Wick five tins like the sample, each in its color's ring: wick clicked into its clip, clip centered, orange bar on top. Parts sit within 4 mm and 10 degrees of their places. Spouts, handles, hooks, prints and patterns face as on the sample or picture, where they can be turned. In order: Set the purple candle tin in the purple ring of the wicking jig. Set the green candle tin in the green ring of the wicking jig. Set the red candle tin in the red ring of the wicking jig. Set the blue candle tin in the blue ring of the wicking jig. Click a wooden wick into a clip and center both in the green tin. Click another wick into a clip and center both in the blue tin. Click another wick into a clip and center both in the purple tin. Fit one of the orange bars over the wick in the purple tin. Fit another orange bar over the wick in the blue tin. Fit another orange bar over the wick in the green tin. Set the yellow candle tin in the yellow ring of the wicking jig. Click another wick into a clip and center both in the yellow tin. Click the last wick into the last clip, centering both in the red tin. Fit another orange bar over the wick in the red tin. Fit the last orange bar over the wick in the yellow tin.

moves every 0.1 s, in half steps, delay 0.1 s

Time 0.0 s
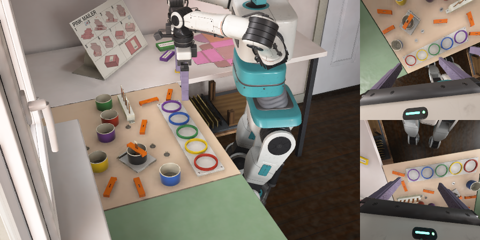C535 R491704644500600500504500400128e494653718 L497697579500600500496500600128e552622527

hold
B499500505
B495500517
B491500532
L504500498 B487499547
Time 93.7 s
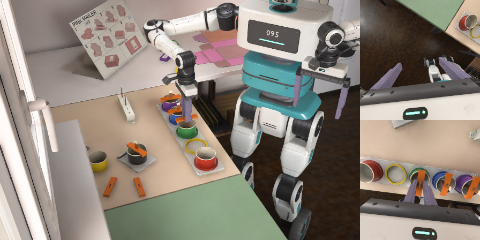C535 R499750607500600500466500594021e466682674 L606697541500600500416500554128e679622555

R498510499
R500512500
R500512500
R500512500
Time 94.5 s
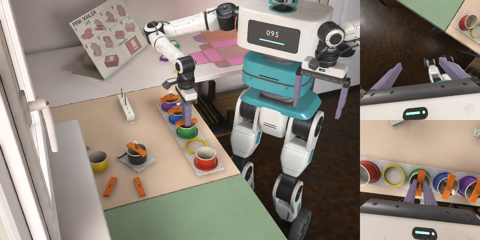C535 R499755607500600500466500594021e467684674 L606697541500600500416500554128e679622555

R500502500
hold
hold
hold
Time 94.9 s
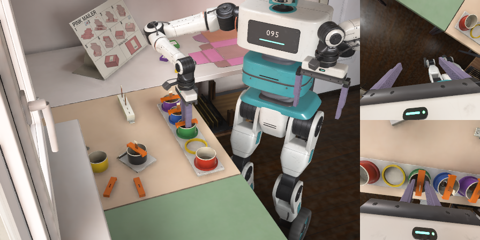C535 R498755607500600500466500594033e467684674 L606697541500600500416500554128e679622555

hold
R500474500
R500446500
R500434500
R500436500
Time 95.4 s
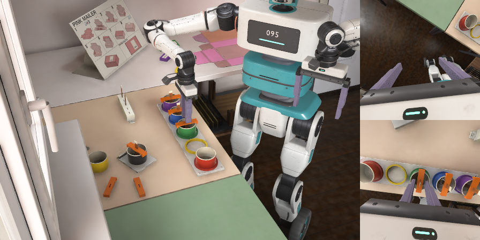C535 R499748606500600500466500594033e466683674 L606697541500600500416500554128e679622555

R500448500
R500464500
R500482500
hold
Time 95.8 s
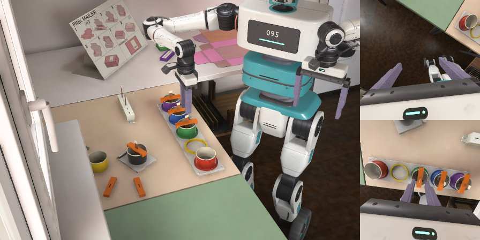C535 R499738606500600500466500594033e466679674 L606697541500600500416500554128e679622555

hold
B501500499
B508500496
B522500491
B537499485
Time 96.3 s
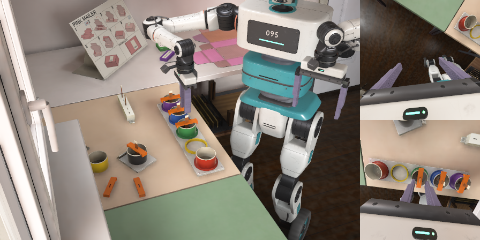C535 R497737606499600500467500594033e465679673 L604697539499600500416500555128e678622554

B549499479
B555499476
L498500499 B556499476
B551499478
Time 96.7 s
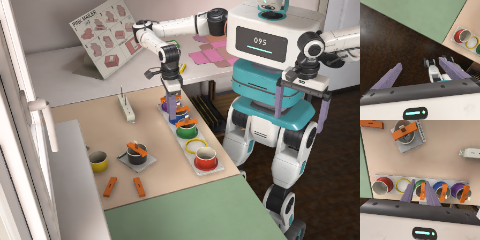C535 R482738594500600500473500596033e456679665 L584697521500600500420500560128e661622534

B542499482
B529499487
B514500494
hold
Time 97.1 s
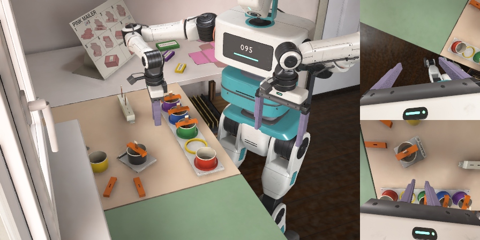C535 R469738586500600500478500598033e446679657 L567697508500600500423500564128e643621515

L505498504
hold
hold
hold
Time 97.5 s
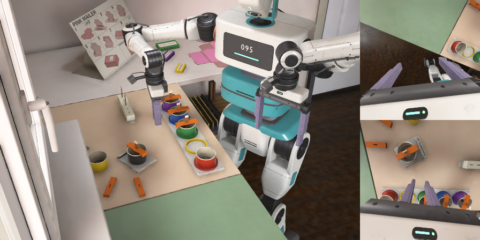C535 R470737587500600500478500598033e446679657 L568697508500600500423500564128e643622514

hold
R482492490500498500540
R460488479500498500540
R436496467500496500540
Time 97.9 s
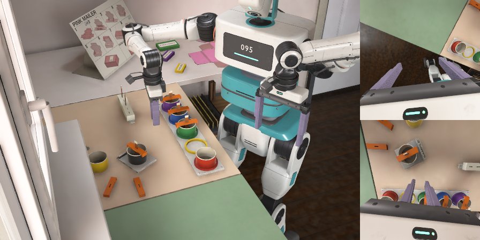C535 R467736585500600500477500597033e446679657 L568697508500600500423500564128e643622514

R418508457500494500540
R407514452500494500540
R404516450499496502528
R404518450499496502500
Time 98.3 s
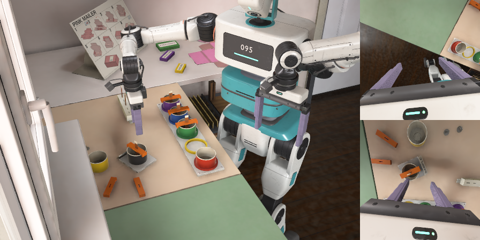C535 R449738576501600501474499596073e445679651 L568697508500600500423500564128e643622514

R405520451499494502500
R405524451499494502500
R405528451497494503500
R410536455499494504500
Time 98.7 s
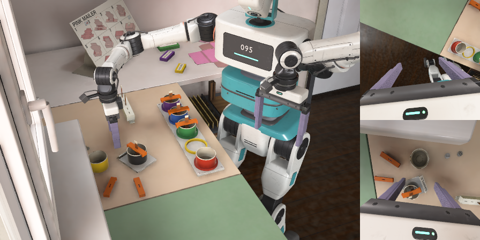C535 R429743565501600500470500595100e446680640 L568697508500600500423500564128e643622514

R423542461500494503500
R447542473
R472538484497498503500
R487524494
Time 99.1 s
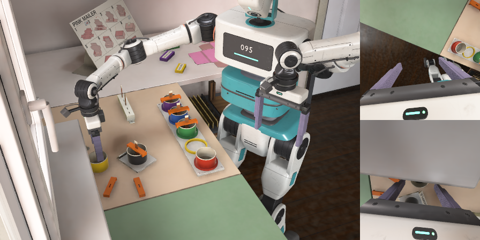C535 R415751558501600501467500594100e449681625 L568697508500600500423500564128e643622514

R496510499
R498504499
hold
hold
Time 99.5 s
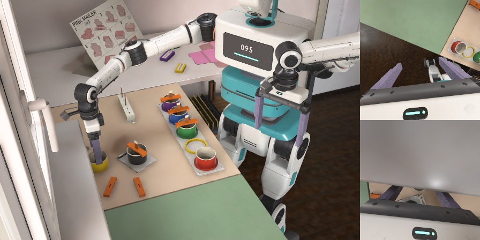C535 R414754558500600500466500594100e449683624 L568697508500600500423500564128e643622514

hold
R500510500
R502522501
R502528501
R500530500
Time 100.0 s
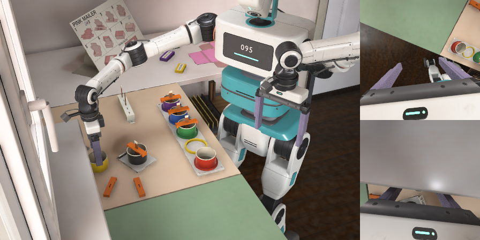C535 R414756558500600500466500594100e450684624 L568697508500600500423500564128e643622514

R500524500
R500516500
hold
R501502498
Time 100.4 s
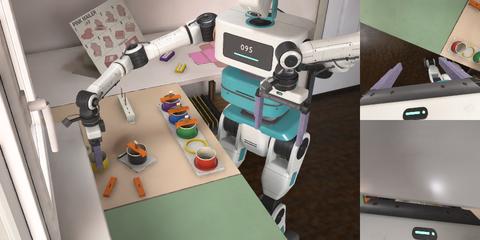C535 R414761558500600500466500594100e450686623 L568697508500600500423500564128e643622514

R501500498500500500469
hold
hold
hold
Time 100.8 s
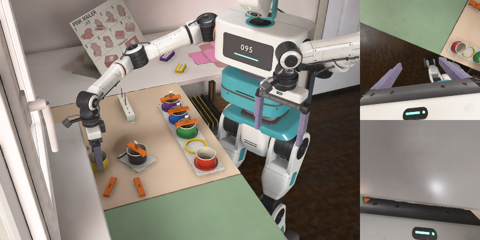C535 R414762558500600500466500594100e450686623 L568697508500600500423500564128e643622514

hold
hold
hold
hold
R503476503
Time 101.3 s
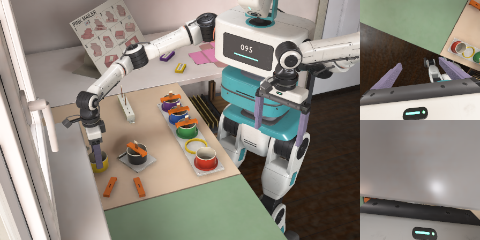C535 R414762558500600500466500594074e450686623 L568697508500600500423500564128e643622514

R508450509
R523430525
R543422542
R561430554
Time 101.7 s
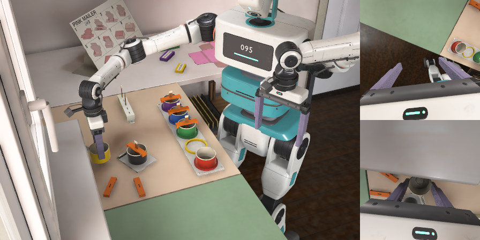C535 R418750561499600500466500594074e448683629 L568697508500600500423500564128e643622514

R575446560
R585462561
R591472559
R598482554e501488558
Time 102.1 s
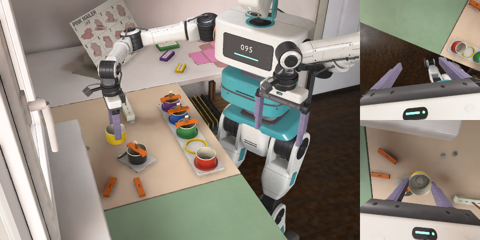C535 R434739574499600499466500594074e445679647 L568697508500600500423500564128e643622514

R603490548
R608496539
R610500531
R611504523
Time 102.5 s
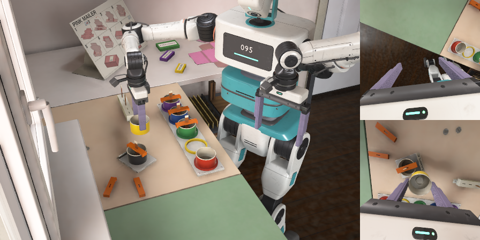C535 R457737584499600499466500594074e446678658 L568697508500600500423500564128e643622514

R612506516
R613510506
R612516498
R611524489
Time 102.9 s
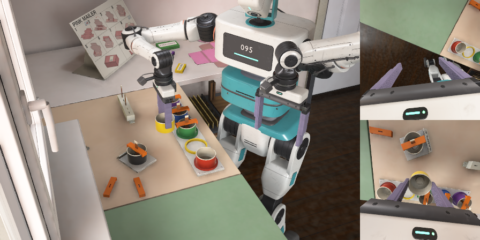C535 R481739587499600500466500594074e446680654 L568697508500600500423500564128e643622514

R607532485e510530414
R594546482
R578556482
R550552487
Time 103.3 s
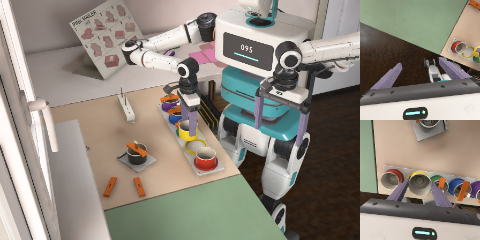C535 R503747583499600500466499594074e448688636 L568697508500600500423500564128e643621514

R525542492
R508526496
R502510501
R499502502
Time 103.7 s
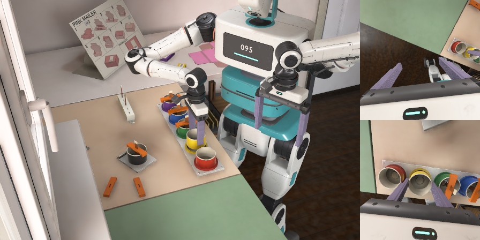C535 R508755582500600500466500594074e451694630 L568697508500600500423500564128e643622514

R500500500
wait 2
R500506500
R500512500
R500516500
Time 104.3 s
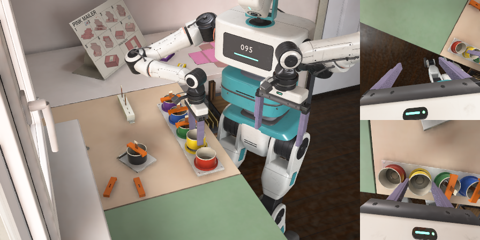C535 R508756582500600500466500594074e451695631 L568697508500600500423500564128e643622514

R498518499
R500512500
R500506500500500500513
R500502500
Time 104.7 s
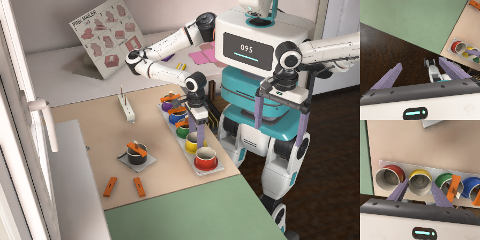C535 R508759582500600500466500594074e451696631 L568697508500600500423500564128e643622514

hold
hold
hold
hold
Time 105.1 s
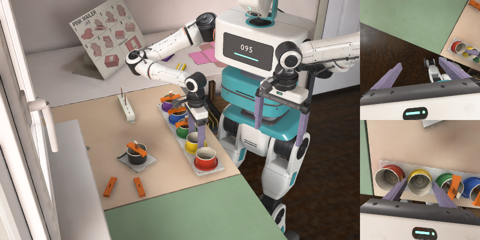C535 R508759582500600500466500594087e451696631 L568697508500600500423500564128e643622514

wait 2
R500484500
R496464502500498500500
R481448513500486500500
R461442527500474500460
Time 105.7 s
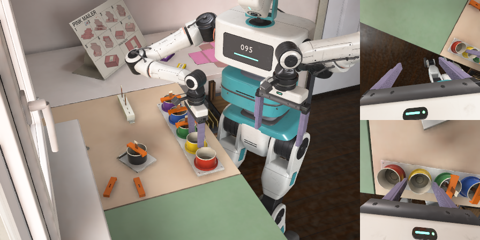C535 R507756582500600500466500594087e451695631 L568697508500600500423500564128e643622514

R440450543500466500460
R425464554502464501460
R419476562502464501500
R417484564501464498460
